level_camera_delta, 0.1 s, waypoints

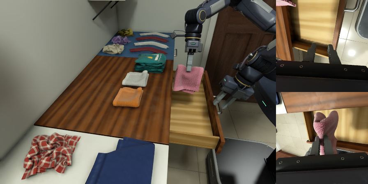R 225 387 681, -9 90 -42, 18 43 88, 10. L 339 481 537, -36 93 8, 91 37 -19, 31. Base. Camera 1349, -2 61 80, 100 3 0

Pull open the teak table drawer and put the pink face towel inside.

R509508495500500500496 L468490481500500504504 B500500500
